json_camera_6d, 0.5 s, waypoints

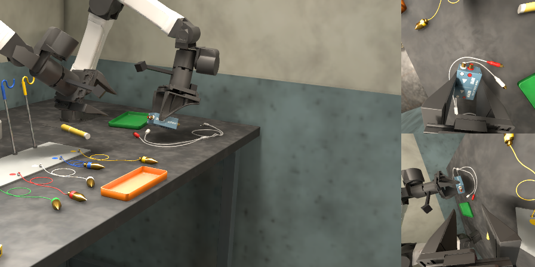R -226 -75 1381, 52 38 77, -31 92 -24, 56. L -116 -46 1524, -20 97 -11, -50 -1 87, 45. Camera 413, 6 -97 -25
{"right": {"position": [-0.226, -0.075, 1.381], "rotation": [0.795, 0.112, -0.596, -0.311, 0.919, -0.242], "gripper": 0.056}, "left": {"position": [-0.116, -0.046, 1.524], "rotation": [-0.845, -0.228, -0.484, -0.495, -0.009, 0.869], "gripper": 0.045}}

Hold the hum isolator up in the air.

{"right": {"position": [-0.226, -0.075, 1.381], "rotation": [0.794, 0.113, -0.597, -0.313, 0.919, -0.242], "gripper": 0.056}, "left": {"position": [-0.183, -0.042, 1.426], "rotation": [-0.868, -0.395, -0.299, -0.347, 0.054, 0.936], "gripper": 0.034}}
